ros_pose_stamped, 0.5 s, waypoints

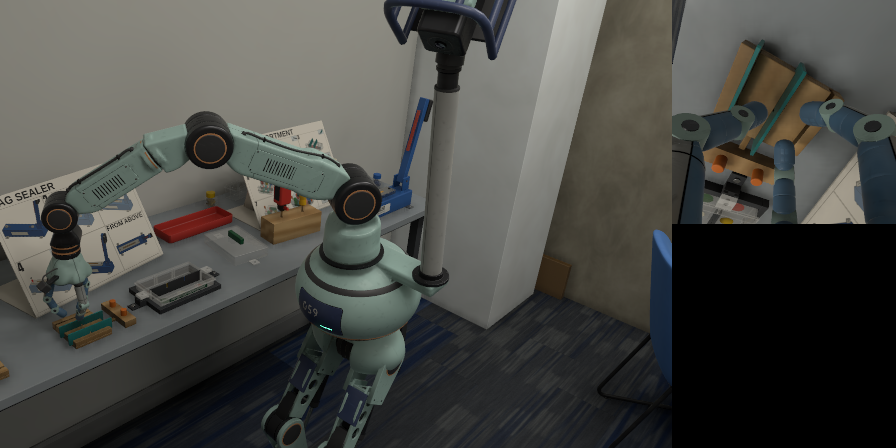R 531 -345 63, -1 0 -100, -1 -100 0, 30, tips 0 -23 147, 20 11 146, -20 12 147. Base. Camera 1103 882 920, -70 -57 -43, -66 75 8
pose: {position: {x: 0.5306, y: -0.3446, z: 0.0629}, orientation: {x: 1.000, y: -0.007, z: -0.007, w: 0.000}}
gripper: {position: 0.0305}
thumb: {thumb_x: 0.0000, thumb_y: -0.0235, thumb_z: 0.1466}
index: {index_x: 0.0199, index_y: 0.0113, index_z: 0.1464}
middle: {middle_x: -0.0200, middle_y: 0.0120, middle_z: 0.1466}
base: {forward: 0.0000, left: 0.0000, turn_left: 0.000}

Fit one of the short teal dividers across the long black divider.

pose: {position: {x: 0.5435, y: -0.3444, z: 0.0546}, orientation: {x: 1.000, y: -0.006, z: -0.003, w: 0.001}}
gripper: {position: 0.0308}
thumb: {thumb_x: 0.0000, thumb_y: -0.0233, thumb_z: 0.1465}
index: {index_x: 0.0197, index_y: 0.0111, index_z: 0.1466}
middle: {middle_x: -0.0205, middle_y: 0.0124, middle_z: 0.1460}
base: {forward: -0.0002, left: 0.0000, turn_left: 0.000}
